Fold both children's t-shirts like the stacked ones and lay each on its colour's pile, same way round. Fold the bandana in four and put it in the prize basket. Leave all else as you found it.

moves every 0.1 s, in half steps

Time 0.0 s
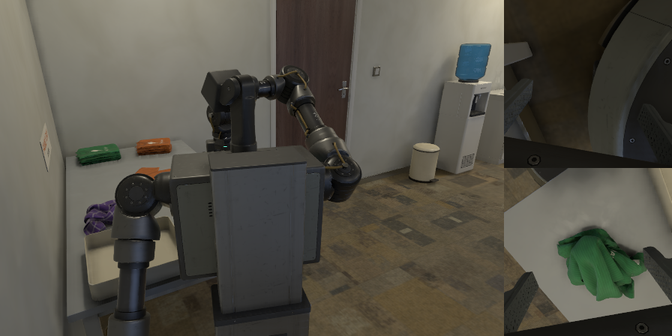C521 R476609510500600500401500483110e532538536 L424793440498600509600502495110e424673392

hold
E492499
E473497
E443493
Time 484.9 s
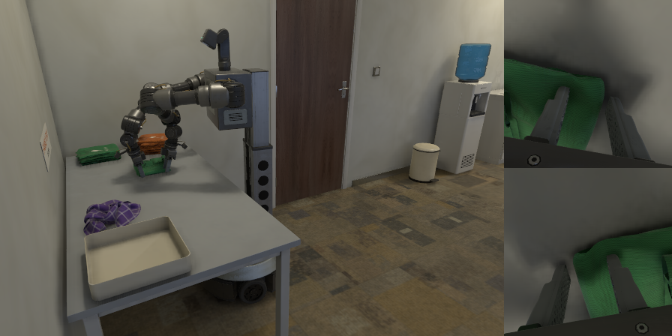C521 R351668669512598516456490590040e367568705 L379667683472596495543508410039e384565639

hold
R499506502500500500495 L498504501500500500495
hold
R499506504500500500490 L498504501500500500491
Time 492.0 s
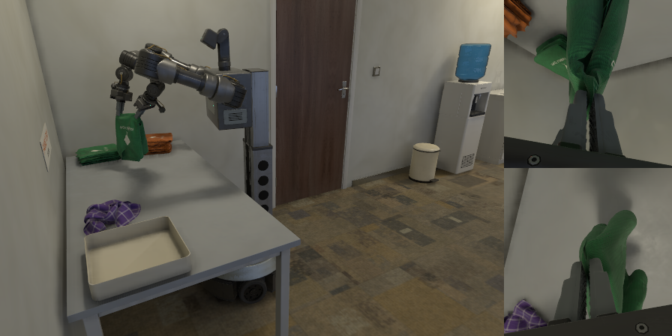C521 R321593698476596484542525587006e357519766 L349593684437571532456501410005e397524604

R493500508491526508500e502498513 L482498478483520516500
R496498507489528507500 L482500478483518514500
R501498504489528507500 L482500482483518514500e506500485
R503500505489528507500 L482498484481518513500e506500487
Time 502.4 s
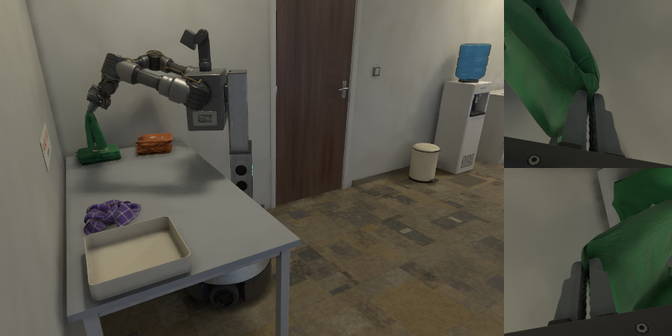C521 R261591742437576484569565532006e352529792 L273591712427566518434439455005e347527644

R426502506500494512500 L434502508494490510500
R426502506500494512500 L434502508496490510500
R426502506500494512500 L434502508496490510500
R426500506498494510500 L434502506494490510500
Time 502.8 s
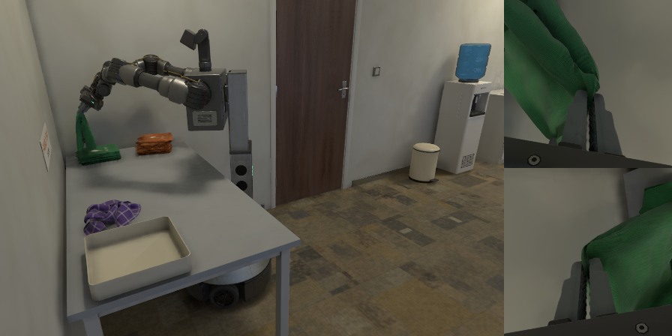C521 R248591743433572481564569535006e348534786 L262591714423562512440435453005e348533655

R426502506498494510500 L434502506494490510500
R428500506500496512500 L436502508496490510500
R434502504500496512500 L440502508496490510500
R452500504 L458500504
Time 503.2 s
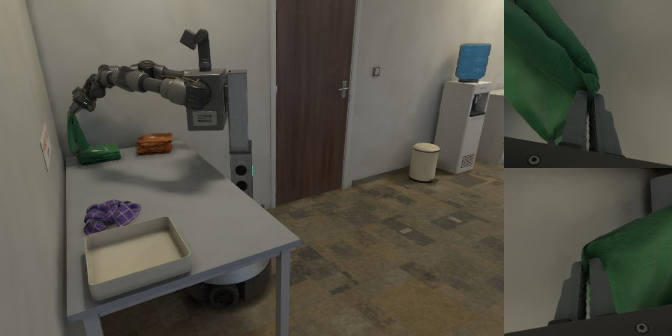C521 R234592744429567478558573537006e344542775 L249592715419558505447430451005e350543670

L482500502
hold
R502496498
hold
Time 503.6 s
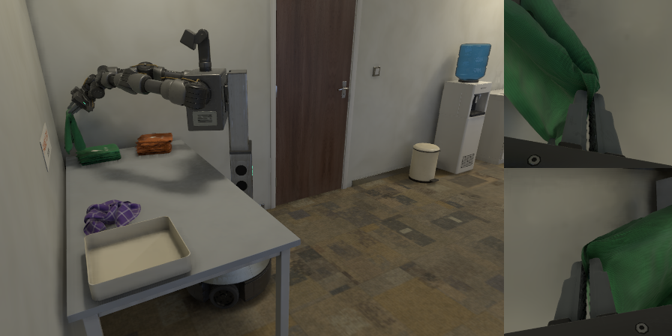C521 R231592744428566478557574537006e343544771 L247592716418557503449429451005e352547675

hold
hold
hold
hold
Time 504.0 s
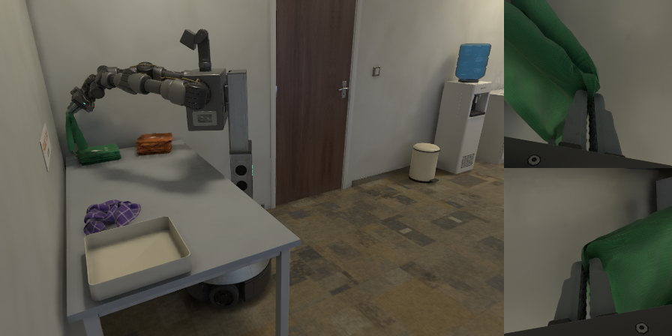C521 R231592744429566478557574537006e343544770 L247592716418557503449429451005e352547675

hold
hold
hold
hold
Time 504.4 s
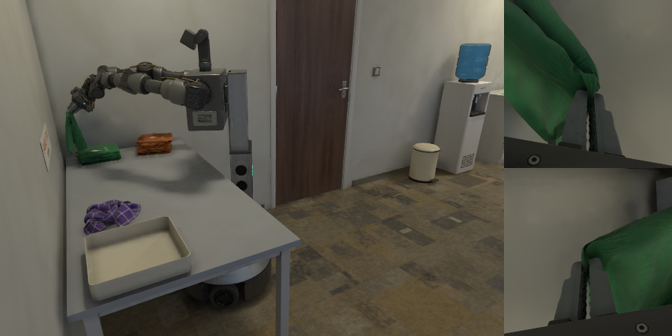C521 R231592744429566478557574537006e343544770 L247592716418557504449429451005e352547675

hold
hold
hold
hold
